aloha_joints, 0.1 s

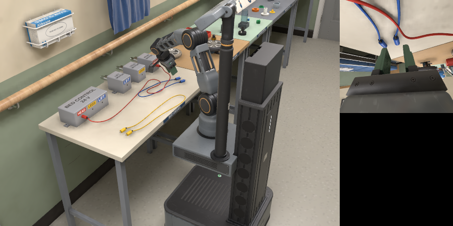R joints 22 22 99 -29 65 109, 442 -248 69, -21 -39 -90, 89 -46 0, 30. Torso joints 298. Base. Camera -597 1437 1052, 45 -71 -54, -85 -52 -2
[0.392, 0.376, 1.735, -0.512, 1.132, 1.898, 0.32, 0.298, 0.000, 0.000, 0.000]

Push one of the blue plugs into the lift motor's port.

[0.459, 0.376, 1.751, -0.415, 1.062, 1.799, 0.32, 0.298, 0.000, 0.000, 0.000]
